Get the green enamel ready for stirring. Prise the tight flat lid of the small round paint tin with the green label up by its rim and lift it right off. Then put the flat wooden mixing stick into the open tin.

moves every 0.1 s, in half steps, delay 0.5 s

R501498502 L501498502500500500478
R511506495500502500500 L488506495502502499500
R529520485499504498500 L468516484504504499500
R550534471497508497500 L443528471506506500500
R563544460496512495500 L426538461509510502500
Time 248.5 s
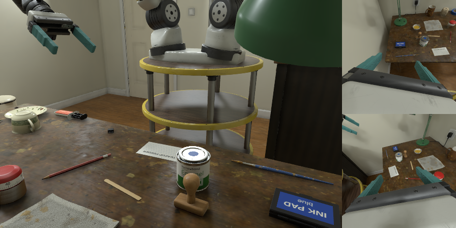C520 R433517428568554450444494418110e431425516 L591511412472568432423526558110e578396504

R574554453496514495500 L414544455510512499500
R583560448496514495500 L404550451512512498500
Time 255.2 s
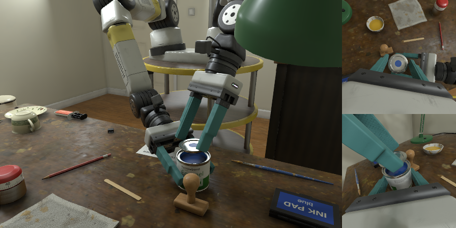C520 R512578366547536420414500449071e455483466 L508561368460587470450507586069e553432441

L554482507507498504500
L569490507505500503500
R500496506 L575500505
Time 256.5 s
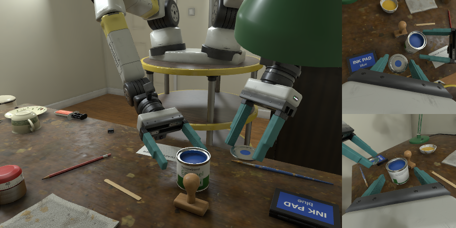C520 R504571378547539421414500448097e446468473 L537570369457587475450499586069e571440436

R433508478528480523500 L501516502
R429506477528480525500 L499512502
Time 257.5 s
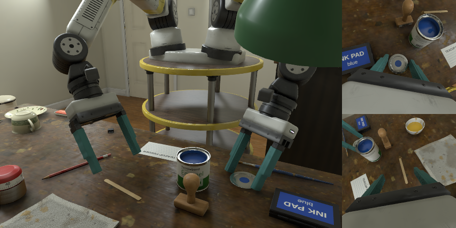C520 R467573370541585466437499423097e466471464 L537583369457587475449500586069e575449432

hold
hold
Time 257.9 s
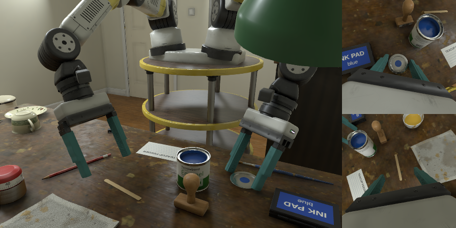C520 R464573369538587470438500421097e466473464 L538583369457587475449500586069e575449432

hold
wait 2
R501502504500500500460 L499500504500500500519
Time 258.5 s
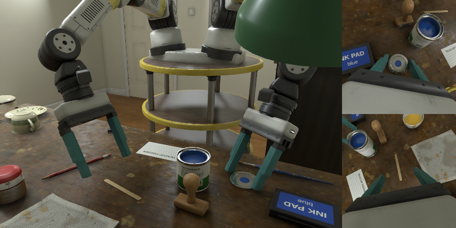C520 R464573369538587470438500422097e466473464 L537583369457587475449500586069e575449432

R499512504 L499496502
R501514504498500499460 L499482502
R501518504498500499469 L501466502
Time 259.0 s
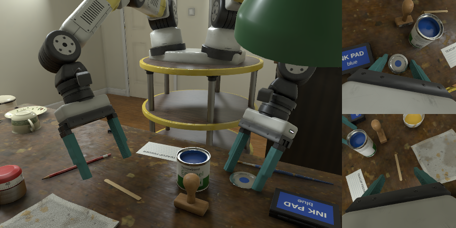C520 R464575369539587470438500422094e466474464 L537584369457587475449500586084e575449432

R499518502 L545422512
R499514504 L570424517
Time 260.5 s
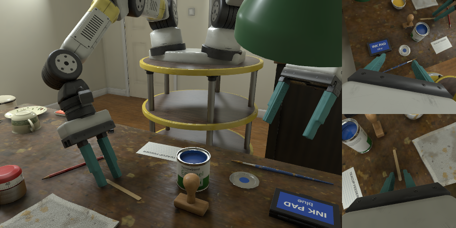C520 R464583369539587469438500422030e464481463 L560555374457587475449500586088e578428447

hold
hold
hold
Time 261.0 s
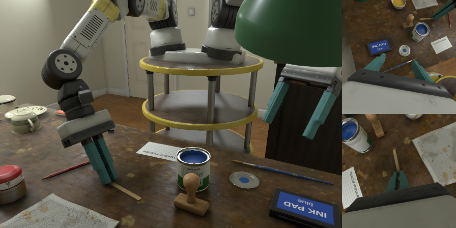C520 R464583370539587469438500422009e464481463 L560555374457587475449500586088e578428447

R499448490482474522500
R501444489478466525500
R503440489476462530500
R506442486472460533500
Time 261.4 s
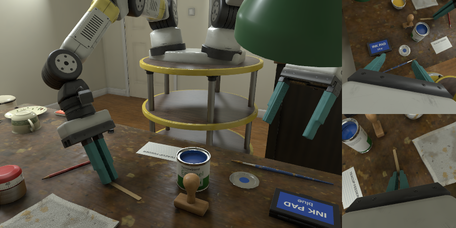C520 R464582369539587469440498420009e465480463 L560555374457587475449500586088e578428447

R512444486470458534500
R515446487470458534500
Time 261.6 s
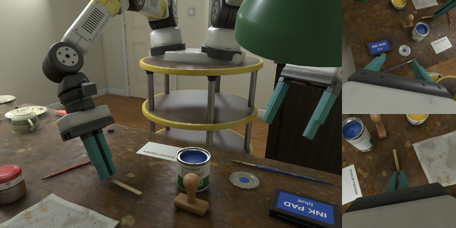C520 R464577368535587466448488415009e466474464 L560555374457587475449500586088e578428447

R517448489472458531500
R522452491472458531500
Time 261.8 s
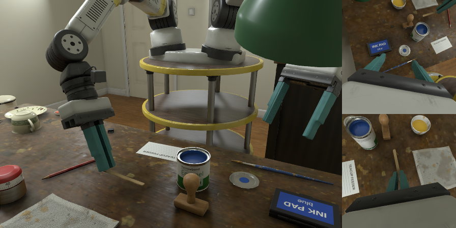C520 R464571366530588463463475411009e468467465 L560555374457587475449500586088e578428447

R525454493470458534500
R529456493470460534500
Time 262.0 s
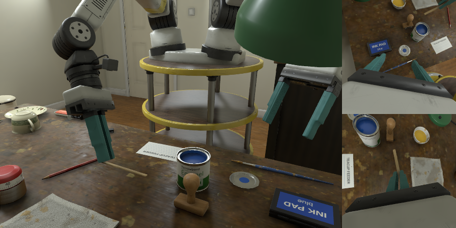C520 R465565365525587457482461410009e469460467 L560555374457587475449500586088e578428447

R532458497472460531500
R535460500472458531500
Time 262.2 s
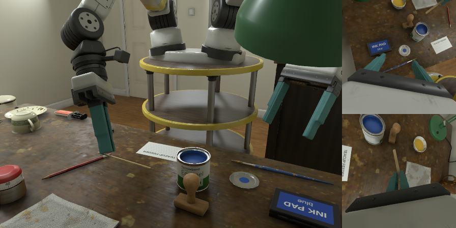C520 R467560363522585452501450413009e470454469 L560555374457587475449500586088e578428447

R536464502470458532500
R541466505470458534500
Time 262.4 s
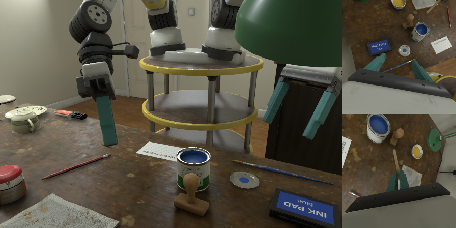C520 R470556362520583447516444419009e469452470 L560555374457587475449500586088e578428447

R544466508470458534500
R547470511472458531500
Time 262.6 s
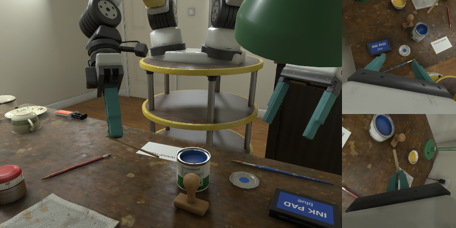C520 R474550361518578440540438432009e466445474 L560555374457587475449500586088e578428447

R546476514472456531500
R546478515470456532500
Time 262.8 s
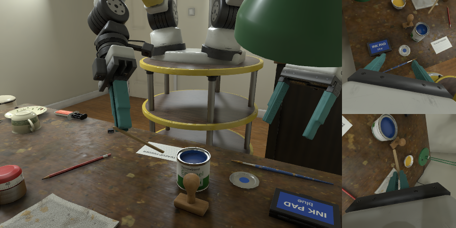C520 R478547361519573435558438447009e461444476 L560555374457587475449500586088e578428447

R549482519470458532500
R551486523472458531500
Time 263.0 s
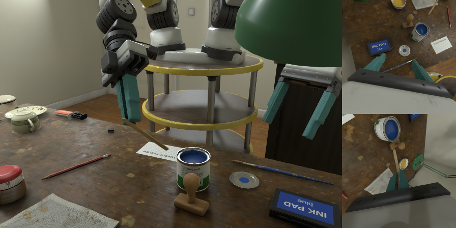C520 R483543361520568430573442464009e456443479 L560555374457587475449500586088e578428447

R550492527472458531500
R548498528472460531500
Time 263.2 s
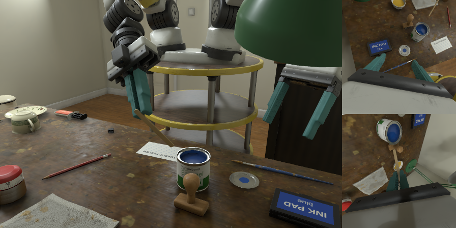C520 R488540363524564427584449483009e451444481 L560555374457587475449500586088e578428447

R543502527473462529500
R539508526476466526500
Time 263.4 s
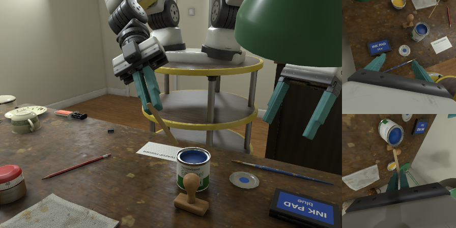C520 R493539364528558424591459502009e446446482 L560555374457587475449500586088e578428447

R528508523481474520500
R520510517488482514500
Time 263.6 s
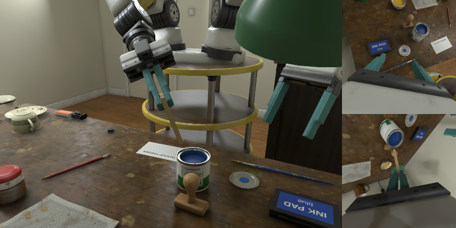C520 R499538367533554423594471521009e443448483 L560555374457587475449500586088e578428447

R509504510493490506500
hold
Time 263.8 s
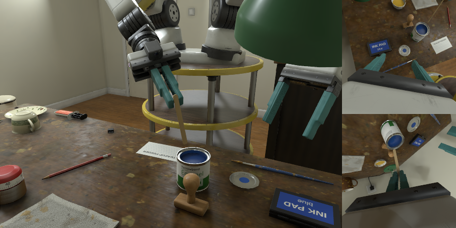C520 R503538369537551423593482533009e442450483 L560555374457587475449500586088e578428447

R499498504500500500500
hold
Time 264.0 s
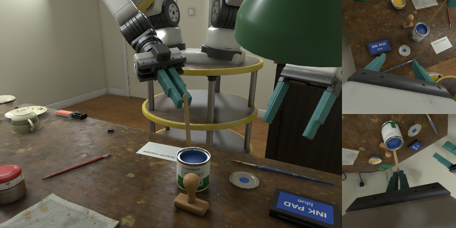C520 R507539372543548423588496546009e439453483 L560555374457587475449500586088e578428447

R499500502
R499512504
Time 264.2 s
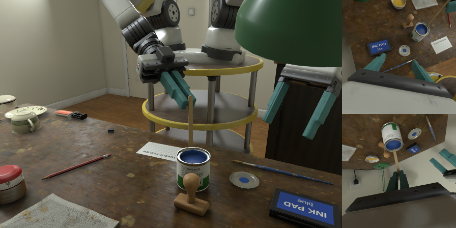C520 R508540373544547424586500550009e438455483 L560555374457587475449500586088e578428447

R498526507
R497538509
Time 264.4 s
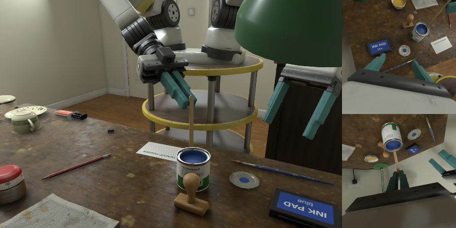C520 R508540373544547424586500550009e437455483 L560555374457587475449500586088e578428447

R493546511e485546492
R493550511e483550492
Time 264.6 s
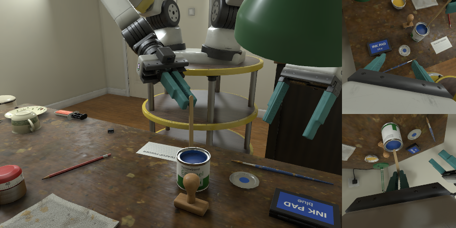C520 R508540373544547424586500550009e438455483 L560555374457587475449500586088e578428447

R493550512e488548493
R495544512e491542492
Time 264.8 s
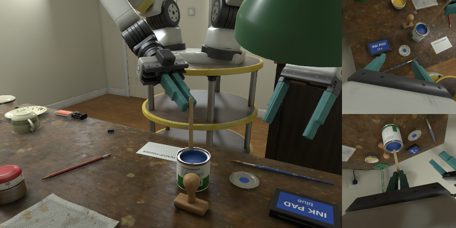C520 R508543373544547424586500550009e437457482 L560555374457587475449500586088e578428447

R497536509e492536494
R496528507e494530495
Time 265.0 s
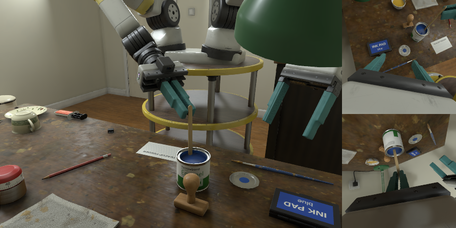C520 R508548374544547424586500550009e436461481 L560555374457587475449500586088e578428447

R497520505e497522497
R497510505e498514499
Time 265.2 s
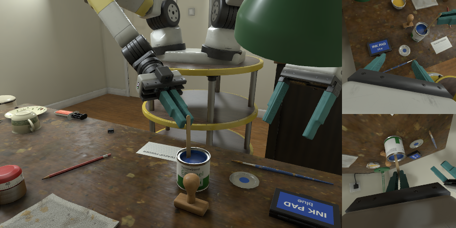C520 R507554375544547424586500550009e434466481 L560555374457587475449500586088e578428447

Re499508498
R499502502501500502500
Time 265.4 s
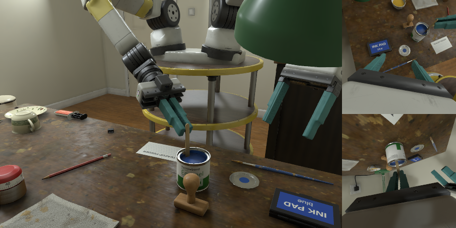C520 R507558376544547424586500550009e433470480 L560555374457587475449500586088e578428447

hold
R499498502500500500500
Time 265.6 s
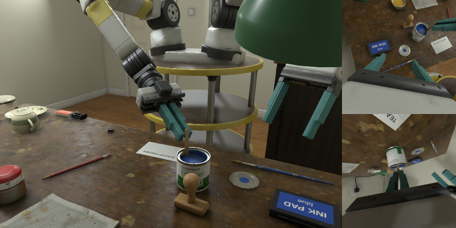C520 R506561376544547424586500550009e433472480 L560555374457587475449500586088e578428447

hold
hold
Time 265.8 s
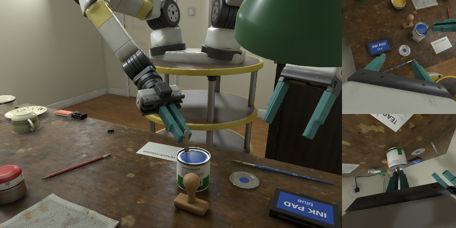C520 R506561376544546423587500550009e432472480 L560555374457587475449500586088e578428447

hold
R501498502500500500540
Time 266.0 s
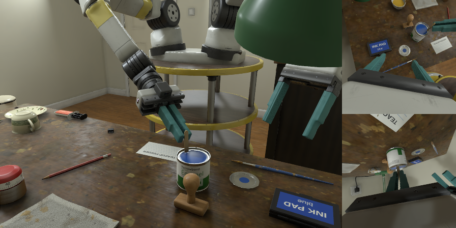C520 R506561376544546423586500550009e433472480 L560555374457587475449500586088e578428447

R501498502500500500540
R501498502500500500540
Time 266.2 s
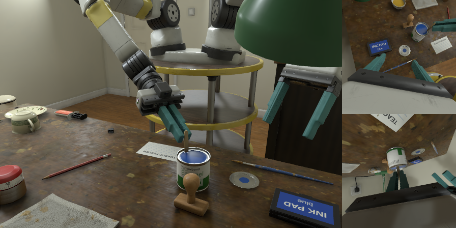C520 R506561376544546423587500550009e432472480 L560555374457587475449500586088e578428447

R499498502500500500540
R499498502500500500520
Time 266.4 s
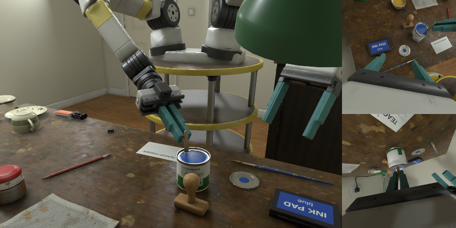C520 R506561376544546423587500550009e433472480 L560555374457587475449500586088e578428447

hold
hold
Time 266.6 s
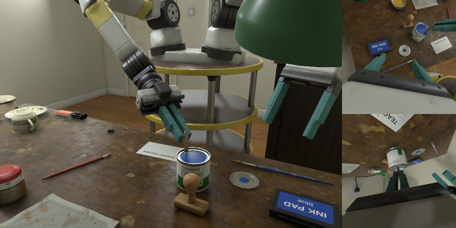C520 R506561376544546423587500550009e433472480 L560555374457587475449500586088e578428447

hold
hold
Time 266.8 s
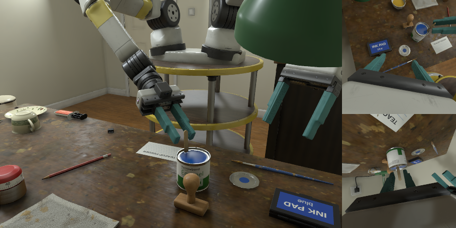C520 R506561376544546423586500550049e433472480 L560555374457587475449500586088e578428447

hold
R499496504
R494492514
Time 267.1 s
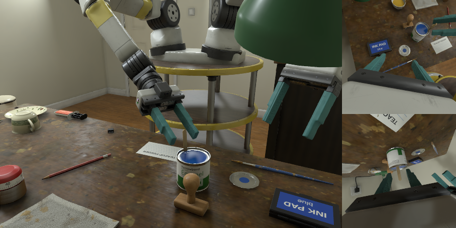C520 R506561376544546423586500550049e433472480 L560555374457587475449500586088e578428447

R485488527501500502500
R474476545
R464460563500500500500
R458452575
R456450578
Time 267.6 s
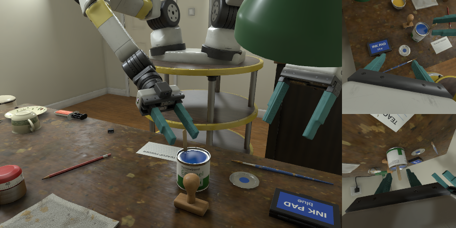C520 R506561377544546423586500550049e432471481 L560555374457587475449500586088e578428447

R465458565
R474468547
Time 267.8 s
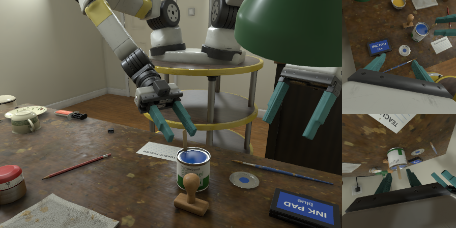C520 R504559380544547423586501550049e430467484 L560555374457587475449500586088e578428447

R485482527
R495492512
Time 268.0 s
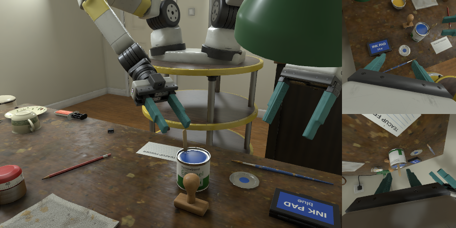C520 R500554388544547423587501550049e425461490 L560555374457587475449500586088e578428447

hold
hold
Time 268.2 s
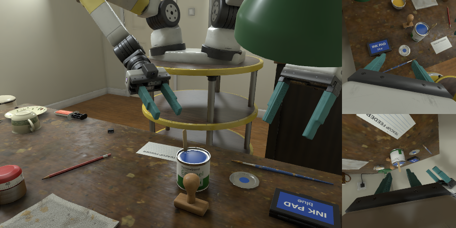C520 R495549396544547423587501550049e421456497 L560555374457587475449500586088e578428447

hold
hold
